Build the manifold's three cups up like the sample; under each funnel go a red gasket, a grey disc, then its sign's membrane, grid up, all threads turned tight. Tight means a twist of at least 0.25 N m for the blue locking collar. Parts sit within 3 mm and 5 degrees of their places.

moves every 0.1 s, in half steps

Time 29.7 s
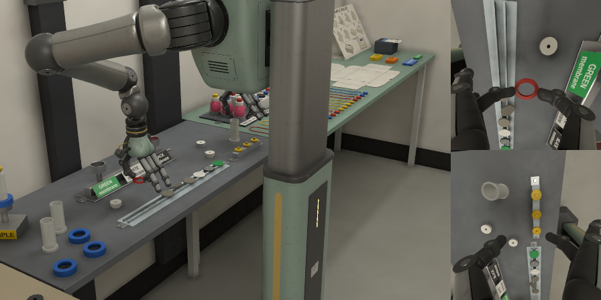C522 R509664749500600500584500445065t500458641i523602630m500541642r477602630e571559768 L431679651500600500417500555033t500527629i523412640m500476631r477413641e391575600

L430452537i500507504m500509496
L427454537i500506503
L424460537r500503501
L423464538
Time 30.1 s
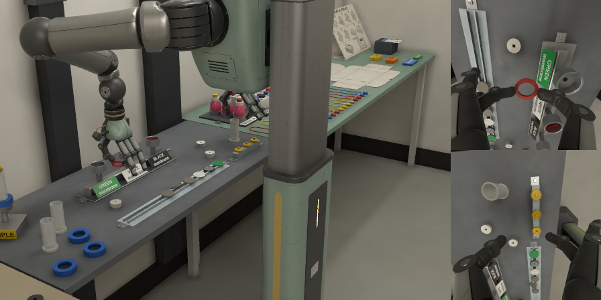C522 R509664749500600500584500445065t500458641i523602630m500541642r477602630e571559768 L417671658500600500417500555033t500527629i523419644m500476631r477418643e389565599

L426474538i500504501r500503501
L427484537i500503501r500503501
L441504529
L461524518
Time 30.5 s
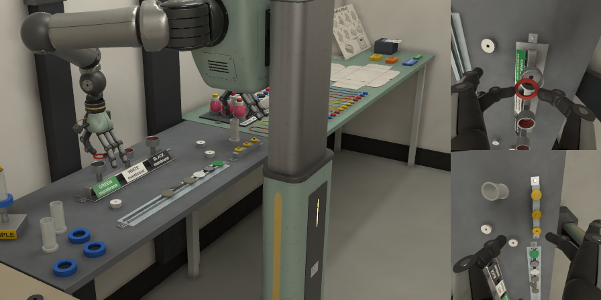C522 R509664749500600500584500445065t500458641i523602630m500541642r477602630e571559768 L401669667501600500417501555033t500527629i523422645m500476631r477422645e389563602

L481530507
L494524500
hold
L503502497
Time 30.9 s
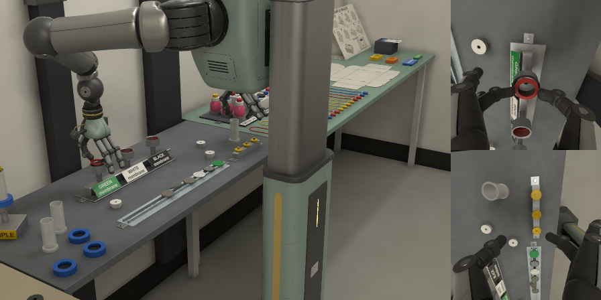C522 R509664749500600500584500445065t500458641i523602630m500541642r477602630e572559767 L399673668500600500417500555033t500527629i523422645m500476631r477422645e390566604

hold
hold
L501504499t500496498m500507497
L501506499t500498499m500503499e501498507
